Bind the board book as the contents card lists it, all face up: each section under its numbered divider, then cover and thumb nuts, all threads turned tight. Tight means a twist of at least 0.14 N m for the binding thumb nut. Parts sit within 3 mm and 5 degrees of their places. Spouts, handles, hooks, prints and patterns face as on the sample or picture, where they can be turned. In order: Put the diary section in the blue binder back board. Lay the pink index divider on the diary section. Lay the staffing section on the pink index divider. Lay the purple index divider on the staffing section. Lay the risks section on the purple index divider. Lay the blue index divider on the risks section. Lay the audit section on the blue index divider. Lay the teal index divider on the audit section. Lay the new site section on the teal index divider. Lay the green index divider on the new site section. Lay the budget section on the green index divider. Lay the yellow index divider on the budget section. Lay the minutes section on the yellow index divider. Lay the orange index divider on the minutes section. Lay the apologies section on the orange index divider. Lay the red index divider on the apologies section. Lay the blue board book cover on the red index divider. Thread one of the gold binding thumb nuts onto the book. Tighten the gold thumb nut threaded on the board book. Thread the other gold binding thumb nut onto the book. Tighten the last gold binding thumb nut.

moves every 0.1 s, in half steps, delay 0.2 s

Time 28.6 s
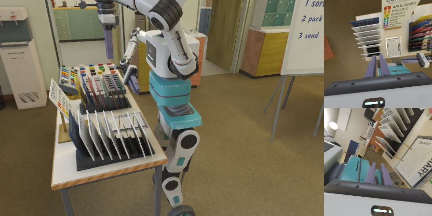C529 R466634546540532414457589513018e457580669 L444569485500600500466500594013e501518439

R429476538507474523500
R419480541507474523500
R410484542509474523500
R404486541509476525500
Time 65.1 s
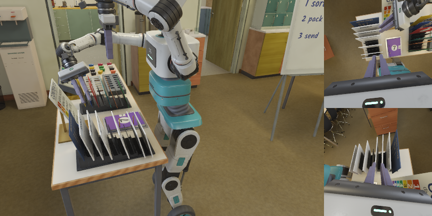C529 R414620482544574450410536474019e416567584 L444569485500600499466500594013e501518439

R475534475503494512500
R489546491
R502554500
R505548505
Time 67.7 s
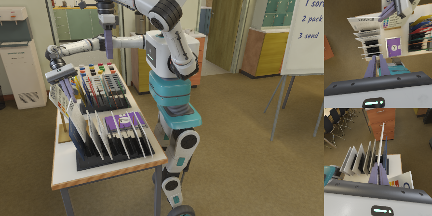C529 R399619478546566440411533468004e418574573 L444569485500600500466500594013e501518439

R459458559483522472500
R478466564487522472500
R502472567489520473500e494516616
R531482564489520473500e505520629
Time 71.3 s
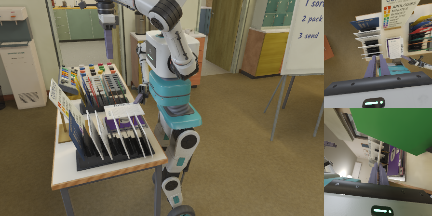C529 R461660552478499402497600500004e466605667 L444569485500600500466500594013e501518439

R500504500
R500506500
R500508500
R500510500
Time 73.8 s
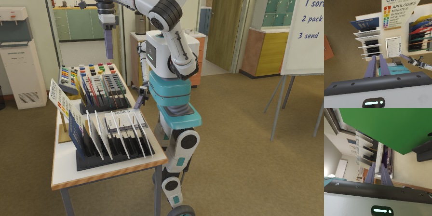C529 R461671553477520405493597522018e467604668 L444569485500600500466500594013e501518439

R499490524500494502500
R504474502500486504500
R508458481499478508500
R512448467501470510500
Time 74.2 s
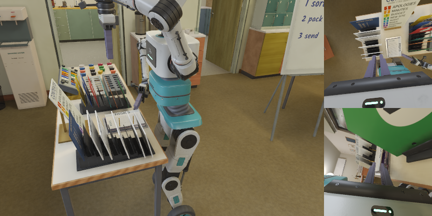C529 R461670559481522404491597524018e467597670 L444569485500600500466500594013e501518439

R515440461501466512500
R513436459501466512500
R511436461503466512500
R508434467504466515500
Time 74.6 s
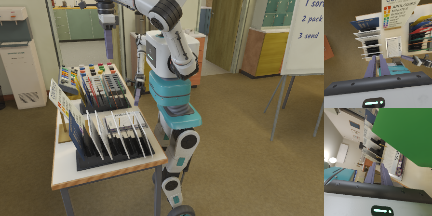C529 R463658552501521402478595520018e465591671 L444569485500600500466500594013e501518439

R501432474504468515500
R492432481506468517500
R483434488508468517500
R470440496510470519500
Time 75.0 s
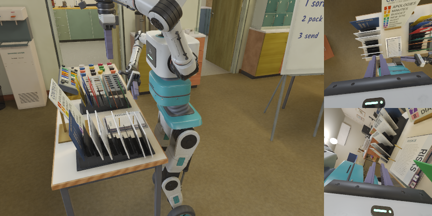C529 R464642545523526406462591516018e463586671 L444569485500600500466500594013e501518439

R455448503510472519500
R439456509510474519500
R426462513510476521500e454494476
R413470518510476521500
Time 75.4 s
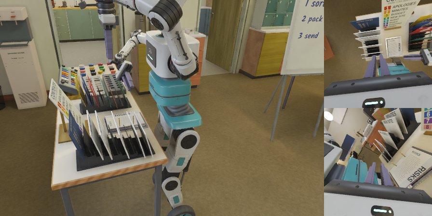C529 R457631545537536415447584513018e458584669 L444569485500600500466500594013e501518439

R407476521510478521500
R403480523510478521500
R400482524510478521500
R400484526510480521500
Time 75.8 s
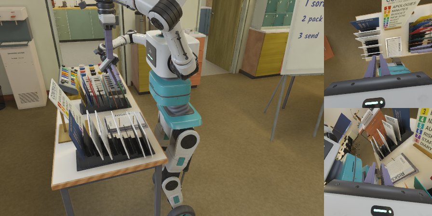C529 R439624549545550426432573508018e447583663 L444569485500600500466500594013e501518439

R400486526509480523500e451484454
R400486528511480524500
R399488532511480524500
R400492540511478524500
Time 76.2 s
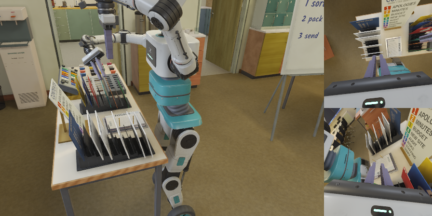C529 R413619555546564439419559500018e435582653 L444569485500600499466500594013e501518439

R403496549511478526500
R408504557513476526500
R415512568513474524500
R424520579513474524500
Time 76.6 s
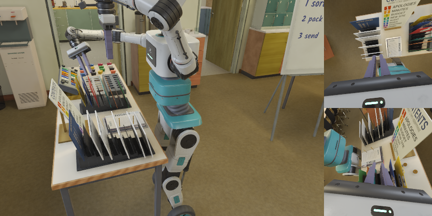C529 R391617565543577452411544490018e425578640 L444569485500600500466500594013e501518439

R431526584513474524500
R442532584514474520500
R452536577512478518500
R469542557508484513500
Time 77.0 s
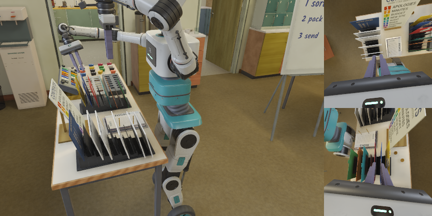C529 R377620580538586466408531477018e420574631 L444569485500600500466500594013e501518439

R488548537505490509500
R502554520503496504500
R509554509
R510542503
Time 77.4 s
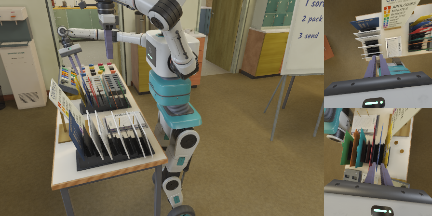C529 R370629592534591476409525467018e420575629 L444569485500600500466500594013e501518439

R506526503
R502512502
R500504500
hold
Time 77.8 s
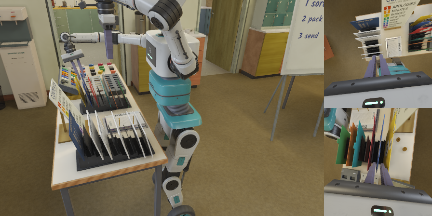C529 R372638594533591476409524467018e421579633 L444569485500600500466500594013e501518439

hold
R500500500500500500482
hold
hold
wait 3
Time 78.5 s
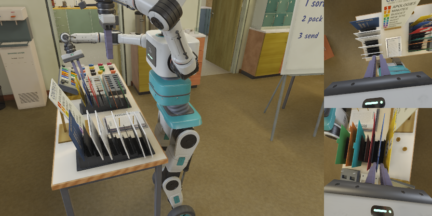C529 R372638594533591476409524467004e421579633 L444569485500600500466500594013e501518439

R496492498
R494478497
R492458497
R490436497
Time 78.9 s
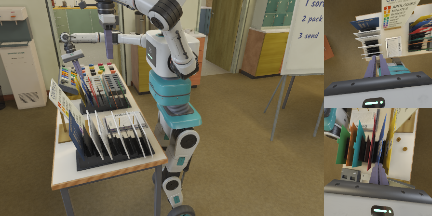C529 R372637594533591477409525467002e421579632 L444569485500600500466500594013e501518439

R495424495496504502500
R503418490492510501500
R507426475488514499500e509470511
R509442445487516494500
